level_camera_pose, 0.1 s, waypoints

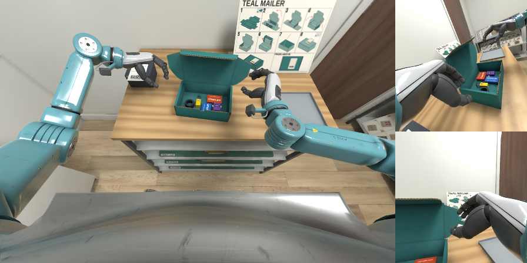R 177 343 373, -41 53 74, 55 -50 66, 35, tips 15 22 125, 21 72 125, 4 72 125. L -143 381 428, 47 88 -12, -75 32 -57, 35, tips 15 -22 125, 21 -72 125, 4 -72 125. Base. Head 0 62. Camera 526, 0 88 47, 100 0 0
R544586343459553574555450566035t500500500i500500500m500500500 L464595357547588488425532443035t500500500i500500500m500500500 B500500500 E500500

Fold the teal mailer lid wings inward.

R550586347445552565559468575035 L461593360558581489440534427034m500500501 B500499500 E499500
